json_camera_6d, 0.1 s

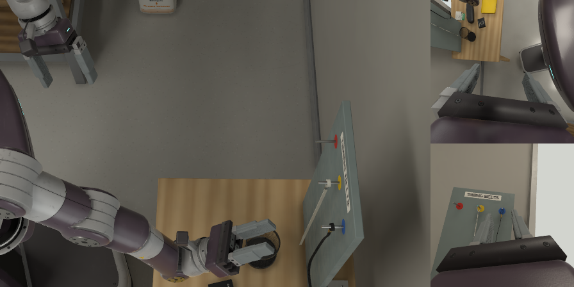R 94 175 1127, 78 -32 -53, -13 75 -65, 41. L -296 -133 1222, 25 72 64, -95 4 32, 94. Camera 1488, 1 -44 -90
{"right": {"position": [0.094, 0.175, 1.127], "rotation": [-0.607, -0.581, -0.543, -0.134, 0.748, -0.650], "gripper": 0.041}, "left": {"position": [-0.296, -0.133, 1.222], "rotation": [-0.204, 0.689, -0.695, -0.946, 0.043, 0.321], "gripper": 0.094}}

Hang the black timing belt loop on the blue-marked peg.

{"done": true}
